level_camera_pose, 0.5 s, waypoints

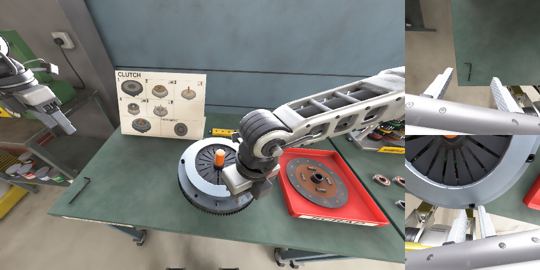R 104 358 134, 4 99 -9, 91 0 41, 22. L -419 262 298, 0 100 -1, 94 -1 -34, 72. Base. Head 0 45. Camera 494, 0 71 71, 100 0 0
R526589284504599491591500541022 L395565325500600499594499466072 B500500500 E500500

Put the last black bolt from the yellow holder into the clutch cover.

R531585307510599493558500582022
